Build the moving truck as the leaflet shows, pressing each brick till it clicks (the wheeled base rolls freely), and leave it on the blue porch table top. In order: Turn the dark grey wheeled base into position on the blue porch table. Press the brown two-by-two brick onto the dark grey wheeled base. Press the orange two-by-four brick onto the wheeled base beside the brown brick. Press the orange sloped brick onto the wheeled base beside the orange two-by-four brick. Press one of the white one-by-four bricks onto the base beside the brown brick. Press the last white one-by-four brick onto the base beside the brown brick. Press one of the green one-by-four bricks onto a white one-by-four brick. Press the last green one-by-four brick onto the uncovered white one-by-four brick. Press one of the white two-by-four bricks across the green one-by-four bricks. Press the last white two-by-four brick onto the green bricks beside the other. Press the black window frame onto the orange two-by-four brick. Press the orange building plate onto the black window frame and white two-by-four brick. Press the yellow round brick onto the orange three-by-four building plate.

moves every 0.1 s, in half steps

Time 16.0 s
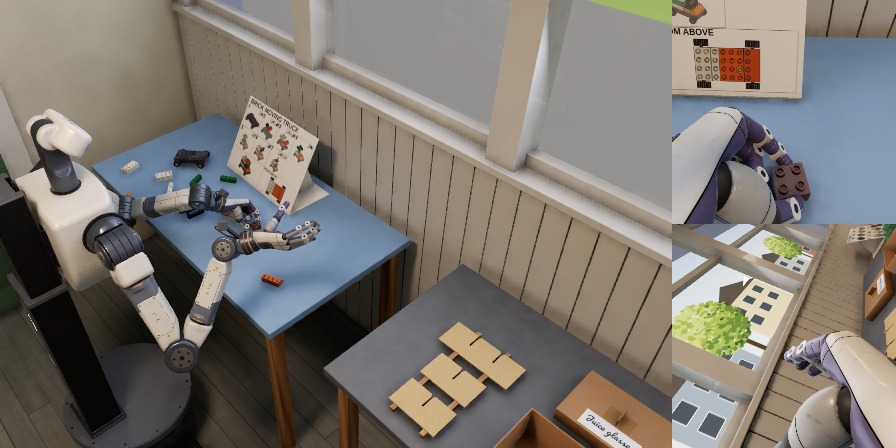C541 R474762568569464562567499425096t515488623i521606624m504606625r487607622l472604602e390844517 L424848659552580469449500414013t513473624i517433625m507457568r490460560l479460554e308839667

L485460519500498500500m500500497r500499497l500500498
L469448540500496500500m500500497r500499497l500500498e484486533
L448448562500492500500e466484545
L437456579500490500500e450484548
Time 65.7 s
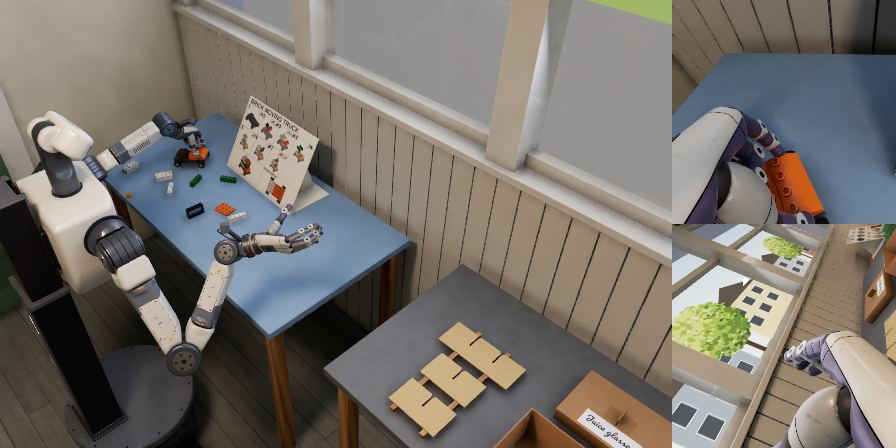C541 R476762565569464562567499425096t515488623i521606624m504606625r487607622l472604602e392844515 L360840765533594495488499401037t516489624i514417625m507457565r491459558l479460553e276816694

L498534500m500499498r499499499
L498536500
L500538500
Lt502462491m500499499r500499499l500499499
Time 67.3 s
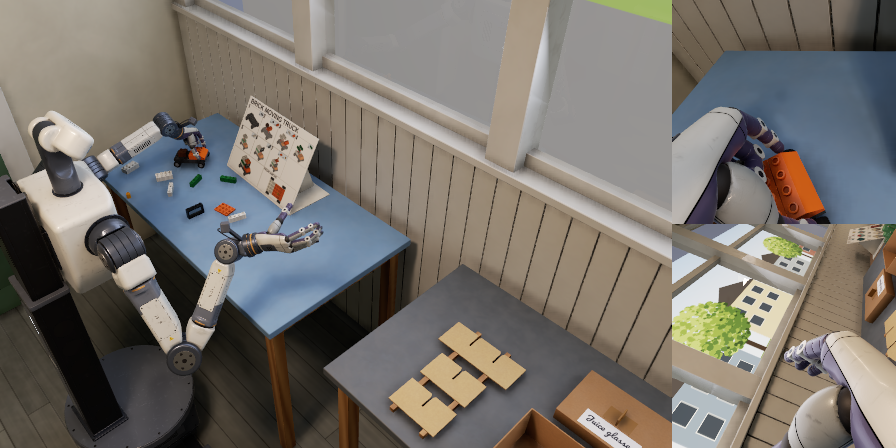C541 R476762565569464562567499425096t515488623i521606624m504606625r487607622l472604602e392844515 L360841765532594495488498401050t517497624i514409625m507456566r490459557l478459551e276816694

Lt498501500i501500500m500502508l500502504
Lt499498500m500500506l501502504
Lr500500502l501502503
Lm500499502r500500502
L498498500t500495500i500506500r500500504l500499503
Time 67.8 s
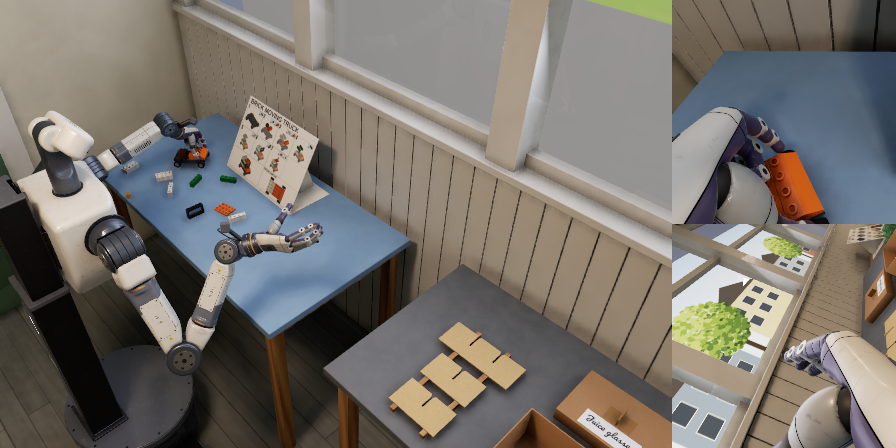C541 R476762565569464562567499425096t515488623i521606624m504606625r487607622l472604602e392844515 L360841766532594495488498401048t515496624i515411625m507456573r490460563l479462557e277816694

L496494499502500500500
L496492499i500505500l500499502
Lt500496500i500505500
Lt500494500i500507500
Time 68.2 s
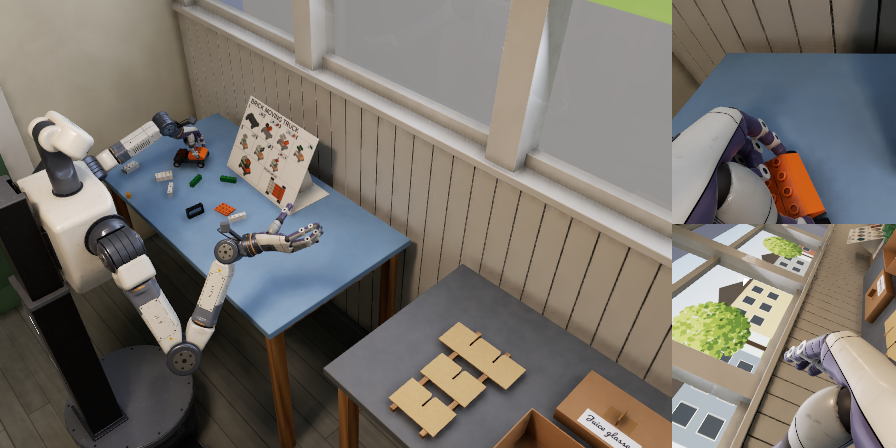C541 R476762565569464562567499425096t515488623i521606624m504606625r487607622l472604602e392844515 L359840766532594496488499401042t515493624i515416625m507456574r490459566l479461560e276815694

Lt501480498i501520498m500500498r500500497l500500498
Lt502467494i503532493m500500497
Lt503463493i504535492m500500497r500500497l501500497
Lt503462492i504537490m500500497r500500497l501499497
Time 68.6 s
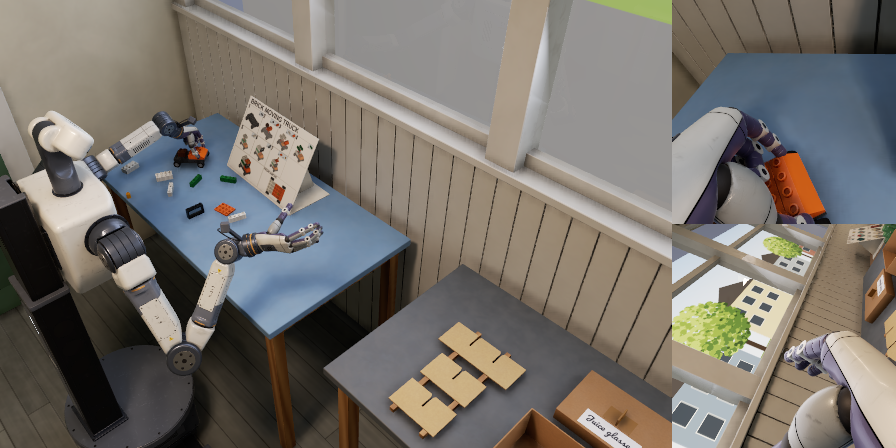C541 R476762565569464562567499425096t515488623i521606624m504606625r487607622l472604602e392844515 L359840765533594496488499401038t515490624i516418625m507456571r490459563l479461557e276815694

L500506500m500500497r500500497
L500514500m500500497r500500497l500500498
L500518500m500500497r500500497l500500498
L500522500
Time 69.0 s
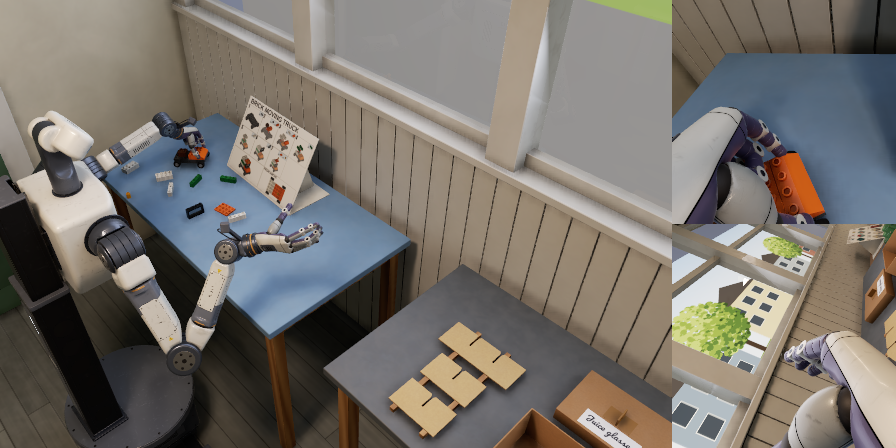C541 R476762565569464562567499425096t515488623i521606624m504606625r487607622l472604602e392844515 L359840766533594496488500401038t515490624i515418625m507456567r490460560l479460554e276816694

L500528500m500500497r500499497l500499498
L498532500
L498534500m500500497l500499498
L498536500m500499498r499499499
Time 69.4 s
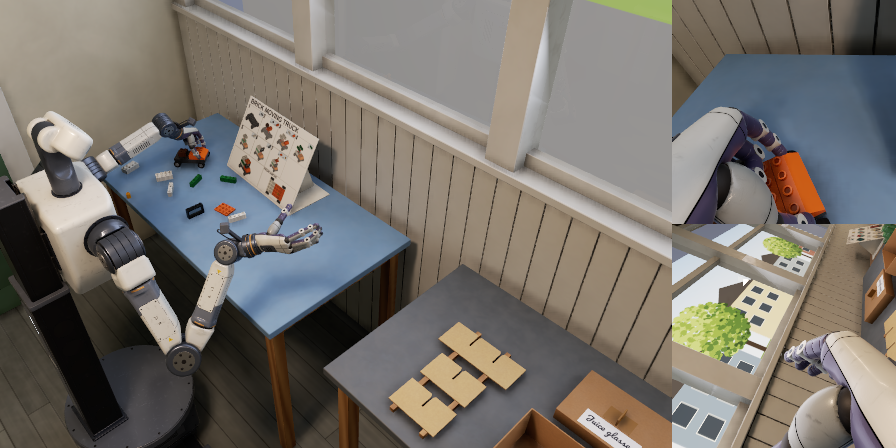C541 R476762564569463562567499425096t515488623i521606624m504606625r487607622l472604602e392844515 L359840766534594496488500401038t516490624i516418625m507456564r490459557l479459552e276816694

L498538500
hold
L498536500496498503500r500499499l500499499
hold
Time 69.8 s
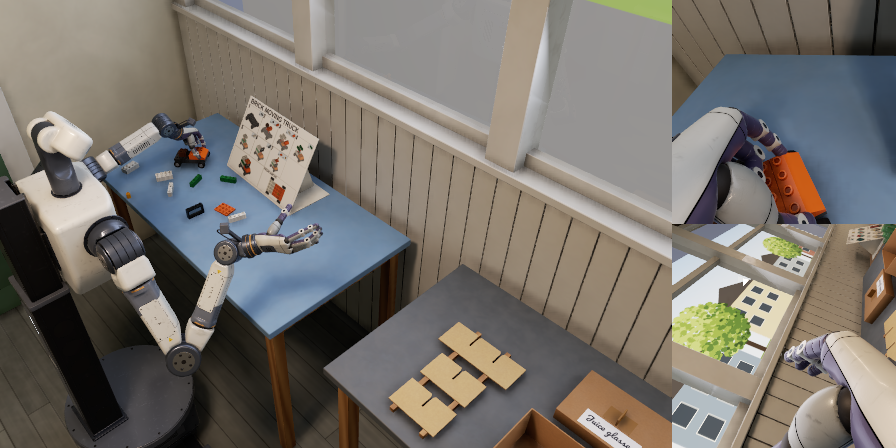C541 R476762564569463562567499425096t515488623i521606624m504606625r487607622l472604602e392844515 L359841766534594496488500401039t517490624i516418625m507455563r490458556l478459551e276816694

hold
hold
hold
L500508502t500481498i501519498
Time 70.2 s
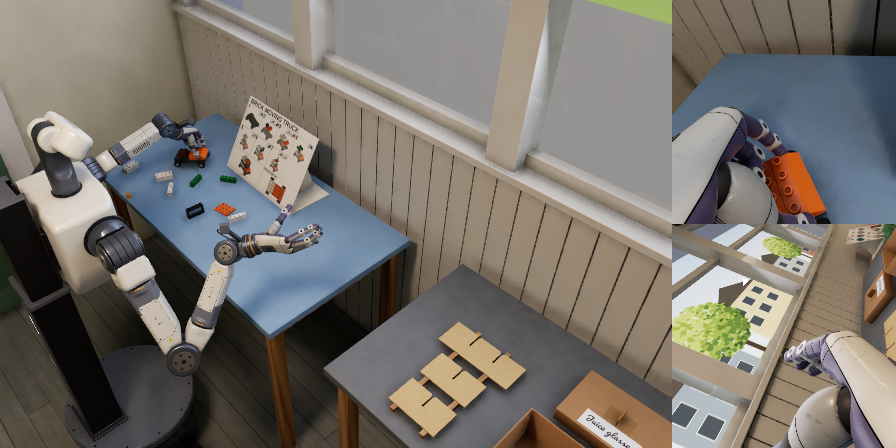C541 R476762564569463562567499425096t515488623i521606624m504606625r487607622l472604602e392844515 L360841766535594496488500401039t517490624i516419625m507455563r490457556l478458551e276816694

L498508500t499500500i500501500
L500508500t500502500i500498500
L498502498t501503500i500496500
L498482498t500507500i500491500m500501503r500501502l500501501
